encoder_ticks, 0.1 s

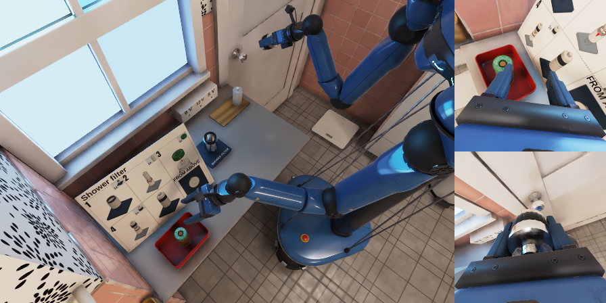R joints 24 6 140 -1 -95 -160, 496 -399 297, 70 -31 -65, -58 -77 -25, 59. L joints 8 9 102 -16 -60 -161, 637 347 145, 72 34 -61, 43 -90 1, 64. Torso joints 716. Base. Camera 436 603 1034, 12 -50 -86, -97 -23 0
2316,2111,3636,2042,963,223,59,2139,2146,3204,1870,1363,218,64,716,0,0,2048

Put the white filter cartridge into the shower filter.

2315,2111,3636,2042,962,223,48,2080,2124,3238,1875,1352,210,64,716,0,0,2048
